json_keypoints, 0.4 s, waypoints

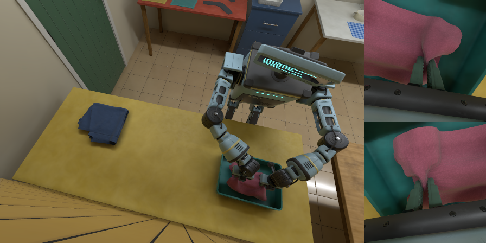R 592 -68 67, 1 1 -100, 4 100 1, 12. L 604 80 65, 0 -2 -100, 4 100 -2, 10. Base. Camera 869 -375 1126, -46 -8 -88, -23 97 3
{"right": {"points": [590.9, -69.9, 186.6, 591.8, -84.1, 66.4, 593.1, -52.6, 66.9]}, "left": {"points": [603.9, 82.2, 185.5, 604.6, 94.9, 65.2, 603.3, 65.4, 65.7]}, "base": [0.0, 0.0, 0.000]}

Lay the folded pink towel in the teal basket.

{"right": {"points": [580.3, -71.0, 169.2, 581.0, -82.8, 49.0, 582.2, -56.8, 49.3]}, "left": {"points": [592.6, 82.6, 167.5, 593.2, 93.9, 47.4, 592.1, 68.2, 47.7]}, "base": [-0.1, -0.2, 0.000]}
